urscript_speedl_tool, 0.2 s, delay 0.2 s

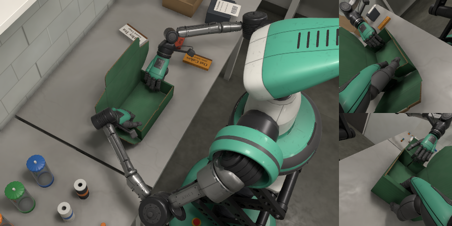R 38 1297 910, -2 100 -7, -45 -7 -89, 4, tips 16 40 122, 21 59 124, 4 58 124, -12 58 121, -27 59 109. L -102 1259 670, -11 99 -10, -47 -15 -87, 0, tips 64 -96 80, 23 -81 105, 4 -84 111, -13 -79 106, -32 -69 91. Base. Camera 1321, 5 85 52, 100 -6 0

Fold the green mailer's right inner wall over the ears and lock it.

speedl(in_tool([-0.003, 0.005, 0.012, 0.18, -0.02, 0.00]), a=5) # right
rq_move(255) # right
set_thumb([-0.002, -0.014, 0.004]) # right
set_index([0.004, 0.013, 0.008]) # right
set_middle([-0.001, 0.013, 0.006]) # right
set_ring([0.002, 0.005, 0.002]) # right
set_little([-0.009, -0.004, -0.001]) # right
speedl(in_tool([0.000, 0.000, 0.000, 0.00, 0.00, 0.00]), a=5) # left
rq_move(255) # left
set_thumb([0.000, 0.000, 0.000]) # left
set_index([0.001, 0.009, 0.001]) # left
set_middle([0.000, 0.000, 0.000]) # left
set_ring([0.000, 0.000, 0.000]) # left
set_little([0.000, 0.000, 0.000]) # left
set_base([0.000, 0.000, 0.00])
